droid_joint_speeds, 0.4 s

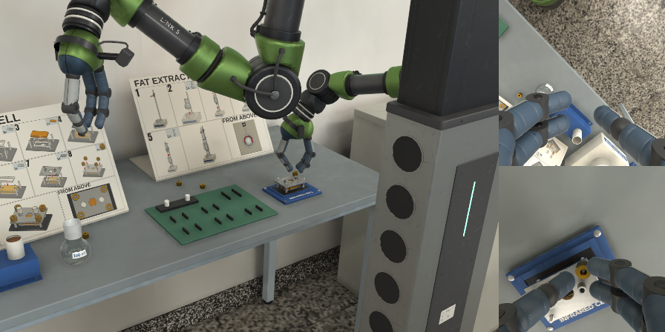R joints -17 -8 84 37 -54 113, 400 -72 63, 0 -2 -100, -39 -92 2, 11, tips 0 -15 145, 12 13 147, -12 13 146. L joints 62 1 128 -39 -108 -129, 190 568 370, 0 0 -100, -67 74 0, 19, tips 0 19 146, 12 -17 146, -12 -17 146. Torso joints 803. Base. Camera -678 854 681, 75 -53 -40, -57 -82 2

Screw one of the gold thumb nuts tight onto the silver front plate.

[0.01, 0.38, -0.40, -0.18, -1.33, -1.67, 0.91, 0.000, 0.000, 0.000, 0.000, 0.000, 0.000, 0.000, 0.000, 0.000, 0.00, 0.00, 0.00, 0.00, 0.00, 0.00, 0.84, 0.000, 0.000, 0.000, 0.000, 0.000, 0.000, 0.000, 0.000, 0.000, 0.000, 0.000, 0.000, 0.000]
